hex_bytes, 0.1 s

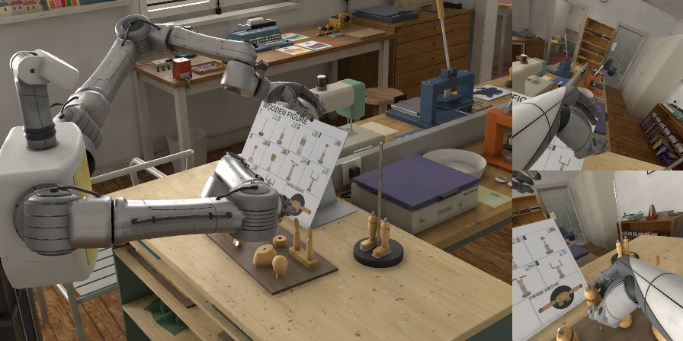R 16 841 1636, 18 66 73, 97 0 -24, 21, tips 15 31 134, 26 68 136, 7 68 135, -11 46 61. L 131 598 1726, 67 57 -47, -58 0 -82, 34, tips 14 -25 134, 26 -76 135, 7 -76 135, -11 -43 71. Base. Camera 939, -2 40 91, 100 5 0

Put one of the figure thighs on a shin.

8928BF7518088207F5F0E800800800800800800800800800800800800800800800800800800AB3800800800800800800800800800800800800800800800
